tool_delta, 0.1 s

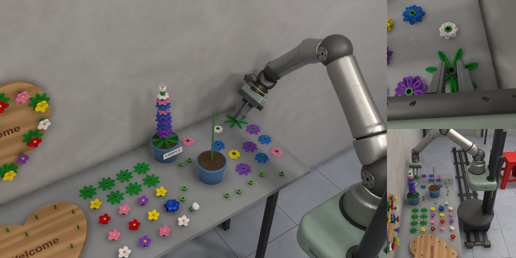R 180 1022 1234, -60 71 -37, -53 0 85, 17. Camera 1050, 1 66 75, 100 -1 0

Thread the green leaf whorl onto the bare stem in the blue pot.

R511498493500500500495
